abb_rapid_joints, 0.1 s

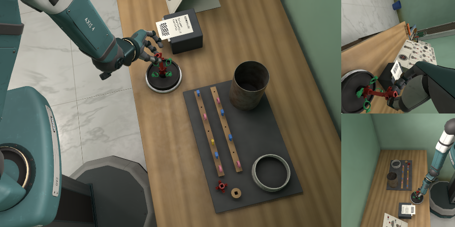R joints -44 44 129 -40 -50, 426 330 140, 55 -11 -83, 15 99 -3, 22, tips 15 27 125, 22 54 125, 4 74 125. Torso joints 791. Base. Camera 418 -187 945, 1 36 -93, 97 -22 -8
MoveAbsJ [-43.8,44.1,128.9,-40.5,-49.7], vmax, fine, tool0;
g_MoveTo 22.1;
Set_thumb [14.5,26.7,125.1];
Set_index [21.6,53.6,125.0];
Set_middle [4.2,74.0,125.0];
Set_torso [790.6];
Set_base [0.0,0.0,0.0];

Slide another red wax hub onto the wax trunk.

MoveAbsJ [-43.7,44.4,128.7,-40.5,-49.6], vmax, fine, tool0;
g_MoveTo 7.0;
Set_thumb [15.1,30.0,124.4];
Set_index [21.1,50.0,123.7];
Set_middle [4.1,74.1,124.9];
